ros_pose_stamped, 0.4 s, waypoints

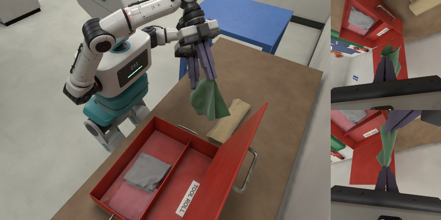R 521 -37 419, 63 -35 -70, 51 86 1, 3. L 454 -4 314, 54 -66 -53, 66 72 -22, 3. Base. Camera 711 -583 904, -36 54 -76, 82 57 1
right_pose: {position: {x: 0.5210, y: -0.0366, z: 0.4192}, orientation: {x: 0.244, y: 0.888, z: -0.096, w: 0.379}}
right_gripper: {position: 0.0034}
left_pose: {position: {x: 0.4539, y: -0.0036, z: 0.3144}, orientation: {x: 0.268, y: 0.832, z: -0.265, w: 0.407}}
left_gripper: {position: 0.0026}
base: {forward: 0.0000, left: 0.0000, turn_left: 0.000}

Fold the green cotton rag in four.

right_pose: {position: {x: 0.5074, y: -0.0299, z: 0.4139}, orientation: {x: 0.315, y: 0.895, z: -0.016, w: 0.315}}
right_gripper: {position: 0.0026}
left_pose: {position: {x: 0.4489, y: 0.0266, z: 0.3260}, orientation: {x: 0.328, y: 0.842, z: -0.193, w: 0.381}}
left_gripper: {position: 0.0000}
base: {forward: 0.0000, left: -0.0001, turn_left: 0.000}
